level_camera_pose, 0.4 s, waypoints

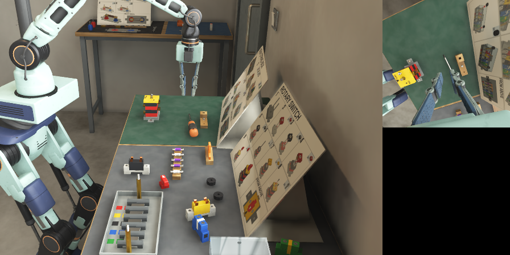R 3 551 1418, -1 100 0, 99 1 -10, 24. Base. Camera 681, 1 45 89, 100 -2 0
R501638605499600500599501490024 B500500500

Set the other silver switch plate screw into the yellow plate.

R516651599500600501600500500024
